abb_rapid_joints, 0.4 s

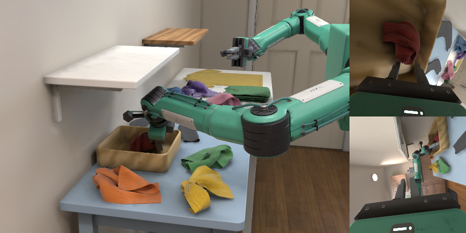R joints 122 71 -132 130 -134 -24 -46, 489 -145 1075, 31 95 4, 0 5 -100, 13. L joints 74 46 -80 86 107 -62 33, 672 182 839, 8 -60 -79, 0 -80 61, 40. Torso joints 537. Base. Camera 376 1408 1328, 19 -93 -31, -98 -21 1
T_ROB_R: MoveAbsJ [122.4,71.0,-132.0,129.9,-134.2,-24.0,-46.1], vmax, fine, tool0;
T_ROB_R: g_MoveTo 12.8;
T_ROB_L: MoveAbsJ [74.5,46.1,-79.7,86.0,107.4,-61.9,33.3], vmax, fine, tool0;
T_ROB_L: g_MoveTo 40.1;
Set_torso [536.6];
Set_base [0.0,0.0,0.0];

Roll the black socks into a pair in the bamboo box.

T_ROB_L: MoveAbsJ [77.4,50.0,-82.1,94.5,97.0,-58.2,42.8], vmax, fine, tool0;
T_ROB_L: g_MoveTo 43.1;
